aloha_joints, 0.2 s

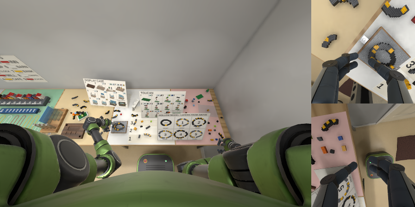R joints 76 -14 106 39 -80 104, 222 -501 133, 0 0 -100, -100 5 0, 26, tips 0 -22 145, 12 21 147, -12 21 147. L joints 42 0 83 39 -88 80, 394 413 74, -1 2 -100, 58 -82 -2, 23, tips 0 20 146, 12 -20 147, -12 -19 146. Torso joints 816. Base. Head 0 59. Camera 99 -1 1006, 51 0 -86, 0 -100 0
[0.732, -0.006, 1.440, 0.674, -1.534, 1.393, 0.18, 0.000, 0.020, 0.146, 0.012, -0.020, 0.147, -0.012, -0.019, 0.146, 1.323, -0.253, 1.847, 0.678, -1.402, 1.813, 0.21, 0.000, -0.022, 0.145, 0.012, 0.021, 0.147, -0.012, 0.021, 0.147, 0.816, 0.000, 0.000, 0.000, 0.001, 1.030]

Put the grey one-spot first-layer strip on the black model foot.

[0.851, 0.131, 1.283, 0.567, -1.806, 0.995, 0.18, 0.000, 0.021, 0.146, 0.012, -0.019, 0.147, -0.012, -0.020, 0.146, 1.323, -0.253, 1.847, 0.678, -1.402, 1.813, 0.20, 0.000, -0.022, 0.145, 0.012, 0.021, 0.147, -0.012, 0.021, 0.147, 0.816, 0.000, 0.000, 0.000, 0.000, 1.030]
